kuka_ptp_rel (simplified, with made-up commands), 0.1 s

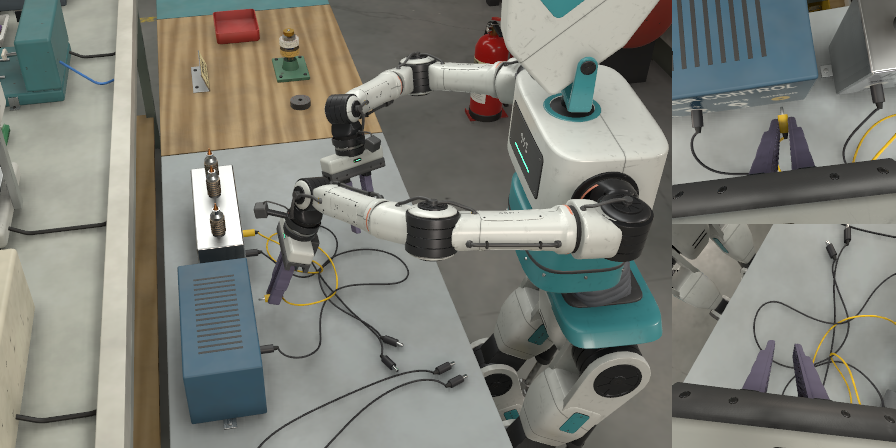R joints 69 44 -66 101 -86 91 -60, 430 -142 902, -14 31 -94, 91 42 0, 30. L joints 93 2 -111 59 84 -65 -112, 630 15 859, 34 3 -94, 10 -99 0, 14. Torso joints 346. Base. Camera 590 1292 2052, -5 -78 -62, -100 8 -1

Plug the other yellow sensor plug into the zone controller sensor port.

L: PTP_REL {A1 -0.38, A2 -0.43, A3 0.27, A4 -1.62, A5 0.20, A6 0.08, A7 -1.44}
L: GRIP(0.2)
